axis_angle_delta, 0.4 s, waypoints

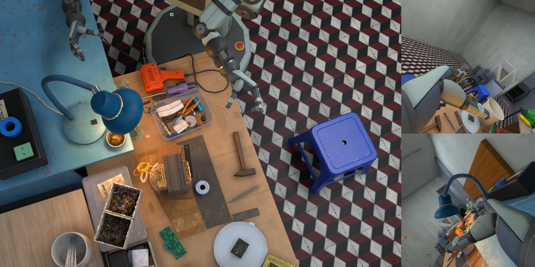R 478 -180 315, 12 98 15, 98 -14 12, 81, tips 13 -10 103, 18 89 104, 3 90 105, -11 90 102. L 488 371 427, 93 36 -9, 37 -92 13, 75, tips 13 10 103, 16 -89 104, 4 -65 101, -11 -73 103. Camera 975 417 1682, -27 -10 -96, -45 89 4

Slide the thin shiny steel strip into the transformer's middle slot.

right position: 0.0 0.0 0.0; rotation: -0.64 -0.77 0.03 0.1
left position: 0.0 0.0 0.0; rotation: -0.43 -0.77 0.47 0.1; gripper: 6.0; thumb: 0.0 0.0 0.0; index: -0.2 0.0 0.0; middle: 0.1 2.8 -3.8; ring: 0.2 4.0 -4.6
